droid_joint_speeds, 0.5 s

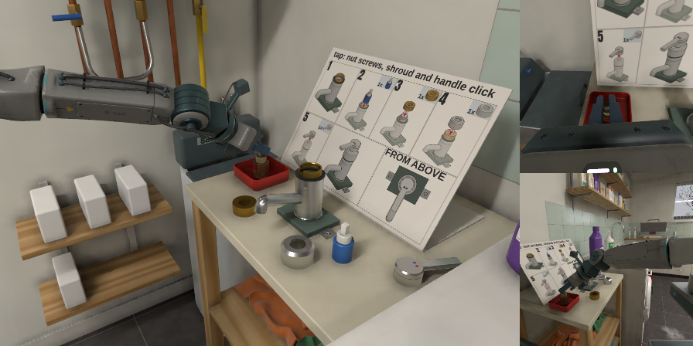R joints -60 72 -80 99 110 35 133, 748 90 856, 77 -15 -62, -19 -98 -1, 9. Torso joints 396. Base. Camera 97 -405 1235, 70 54 -47, 61 -80 -1

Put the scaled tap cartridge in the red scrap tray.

[0.01, 0.00, 0.01, -0.02, -0.04, 0.00, 0.03, 0.69, 0.000, 0.000, 0.000, 0.000]
